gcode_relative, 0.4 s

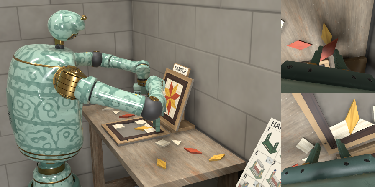R 493 -109 850, 0 0 -100, 22 98 0, 48. L 561 191 858, 2 0 -100, 92 -40 2, 34. Base. Camera -174 -1552 1512, 36 88 -30, 92 -39 -3

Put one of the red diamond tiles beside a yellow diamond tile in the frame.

T1 G91 G1 X28.0 Y-83.5 Z0.0 A0.0 B0.3 C-9.6 S47.7
T2 G91 G1 X-61.0 Y-72.2 Z0.4 A0.2 B-0.2 C-7.8 S0.0
